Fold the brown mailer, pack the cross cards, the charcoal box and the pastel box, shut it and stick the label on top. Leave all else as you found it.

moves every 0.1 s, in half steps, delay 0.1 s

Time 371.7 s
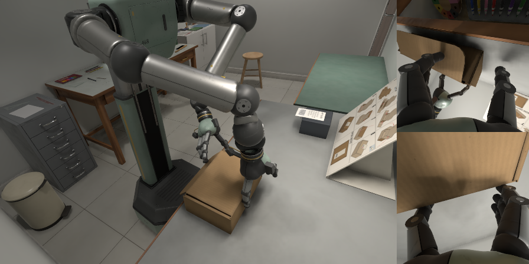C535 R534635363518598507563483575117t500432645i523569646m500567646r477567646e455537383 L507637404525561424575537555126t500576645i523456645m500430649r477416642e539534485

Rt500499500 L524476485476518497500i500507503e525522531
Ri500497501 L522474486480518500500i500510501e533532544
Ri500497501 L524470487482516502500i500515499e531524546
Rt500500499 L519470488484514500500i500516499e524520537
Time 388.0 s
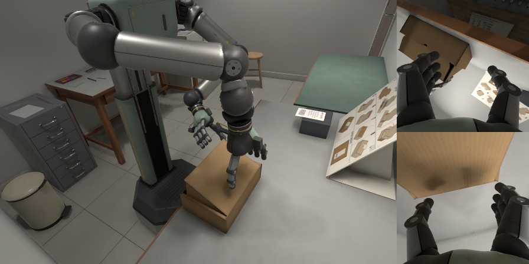C535 R522614366512599503564490576119t500430645i523567646m500567646r477567646e444524375 L505634424539543419567547557092t500560645i523450647m500449646r477449647e539578516

R423474540494488515500e471446491 L550490558476474513500t500491499i500511500m500512500r500511500e481546592
R432492535496490514500e477470491 L568488556476476513500t500490499i500512500m500512500r500512500e494526604
R444516530499494510500 L579490551478478514500t500490500i500512500m500512500r500512500e500512609
R463534522 L587490550478480514500t500489500i500512500m500512500r500512500e498504610
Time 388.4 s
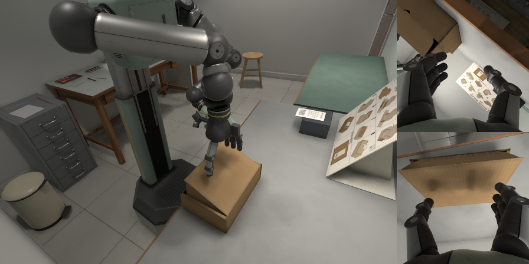C535 R506611373502600500558499581119t500430645i523567646m500567646r477567646e436514372 L517632436549535420550564559069t500550645i523463647m500463646r477463647e535588536

R478542514500498502500 L587488550478480514500t500489500i500511500m500511500r500511500e492498604
R487542511 L585488550478480514500t500490500i500505500m500505500r500505500e490494591
R489542509i500500501 L585488550478480514500t500489500i500504500m500504500r500504500e500484570
R491540507 L585488550478480514500t500489500
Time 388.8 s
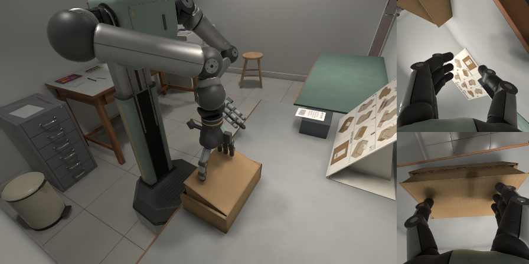C535 R502619376500600500557500582119t500430645i523567646m500567646r477567646e434518370 L536630447558528424534577554047t500539645i523474647m500474647r477474647e534588558

R494536503 L585488548480480514500i500501500m500501500r500501500
R498532504 L585490548480480514500t500494499i500504499m500504499r500504499
R498530504 L585488550480480514500t500499500i500501500m500501500r500501500e516468532
R498520502i500499500 L585488550480480514500t500497500m500499500e517466530
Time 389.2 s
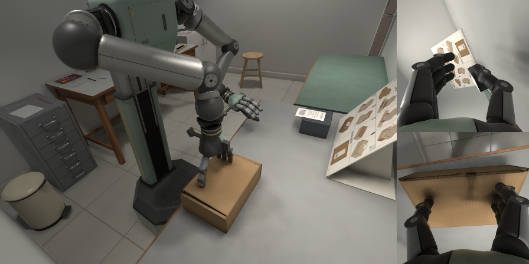C535 R501627377500600500557500582119t500430645i523568647m500567646r477567646e435523370 L555627457566524429517587545035t500530645i523477646m500477646r477477646e536582568

Rt500501500 L585488548480480514500t500495499i500501500m500501500r500501500e513468528
L583488548480480514500t500487497i500506499m500506499r500506499e509470527
L581490547480478514500t500499500i500499500m500499500r500499500e507474523
L572496540478478516500t500501501e505486513
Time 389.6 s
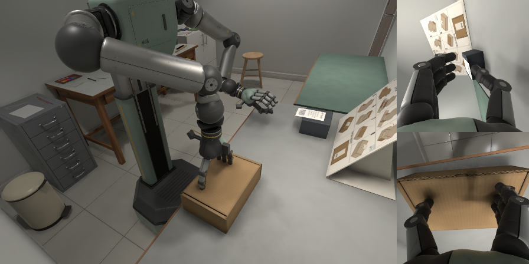C535 R501629377500600500557500582119t500431645i523568647m500567646r477567646e435524370 L576625469575521438499595531025t500522643i523479646m500479646r477479646e540573576

L561504529478478516500e502498500
L552512522478476516500
Rt500501501i500499500 L542516517478476516500
L523510511487486511500
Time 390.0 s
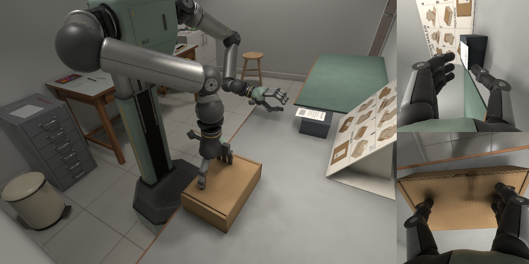C535 R501629377500600500557500582119t500431645i523568646m500567646r477567646e435524370 L587627474582521446486598515032t500526645i523476646m500476646r477476646e540573576

hold
hold
hold
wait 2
L498498498
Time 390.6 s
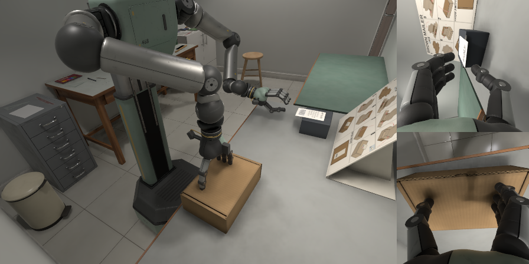C535 R501629377500600500557500582118t500431645i523567646m500567646r477567646e435524370 L589628475583521449482598511032t500526645i523476646m500476646r477476646e539575576

L496498498
hold
Rt500501500
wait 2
R498478500 L518506486
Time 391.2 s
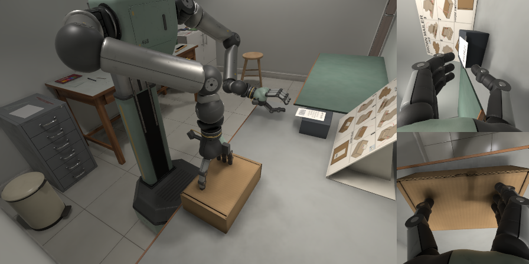C535 R501629377500600500557500582118t500431645i523567646m500567646r477567646e435524370 L589628475583521449482598511032t500526645i523476646m500476646r477476646e539575575

R495458493 L536514470
R491458473 L542514467
R486470450498500502500t500499500 L538510470
R481478439496502504500 L537506474e511500471
